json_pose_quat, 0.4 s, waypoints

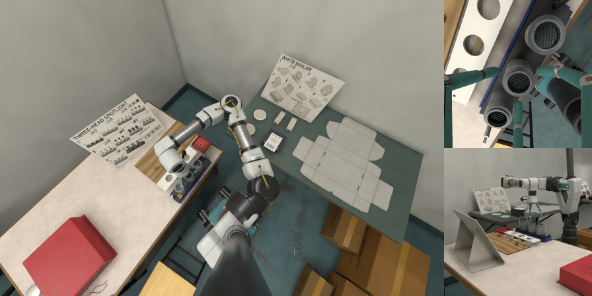R 389 -17 114, 0 0 -100, -99 -15 0, 68, tips 0 -41 200, 35 20 199, -35 20 199. Base. Camera 132 -45 987, 25 -25 -93, -70 -71 0
{"arm": {"position": [0.389, -0.017, 0.114], "rotation": [0.001, 0.758, -0.652, -0.002], "gripper": 0.068, "thumb": [0.000, -0.041, 0.200], "index": [0.035, 0.020, 0.199], "middle": [-0.035, 0.020, 0.199]}, "base": [0.000, 0.000, 0.000]}

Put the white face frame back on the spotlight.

{"arm": {"position": [0.460, -0.005, 0.147], "rotation": [0.000, 0.764, -0.645, 0.000], "gripper": 0.115, "thumb": [0.000, -0.065, 0.200], "index": [0.056, 0.033, 0.199], "middle": [-0.056, 0.033, 0.199]}}
